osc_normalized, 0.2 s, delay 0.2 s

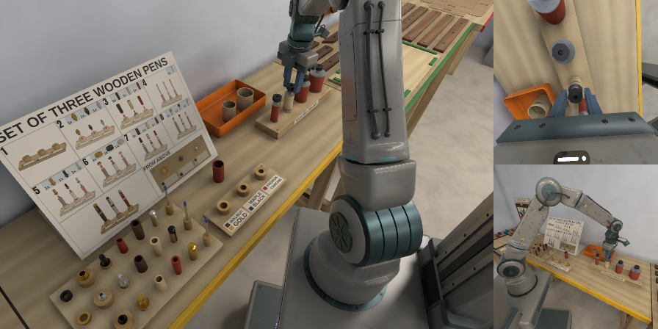R 247 -513 982, 0 0 -100, -80 61 0, 33. Base. Camera 217 312 1495, 12 -67 -73, -97 -23 5

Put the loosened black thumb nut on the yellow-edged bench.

[-0.001, 0.000, -0.003, 0.008, -0.009, -0.703, 0.40, 0.000, 0.000, 0.000]
